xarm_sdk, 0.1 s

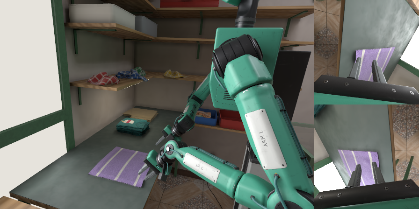R 381 -12 880, 63 13 -76, -77 -1 -64, 28. L 359 250 877, 64 -2 -76, 76 14 64, 28. Base. Camera 96 839 1387, 34 -90 -28, -93 -36 5
right.set_servo_cartesian([381.0, -11.6, 879.9, -140.1, 5.3, -85.0])
right.set_gripper_position(214)
left.set_servo_cartesian([359.0, 249.7, 876.7, 140.2, 6.0, 95.6])
left.set_gripper_position(215)
base.move(0.0, 0.0, 0.0)

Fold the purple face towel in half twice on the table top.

right.set_servo_cartesian([422.9, -7.6, 897.5, -148.2, 5.4, -84.8])
left.set_servo_cartesian([398.4, 253.7, 893.5, 148.7, 5.9, 95.4])
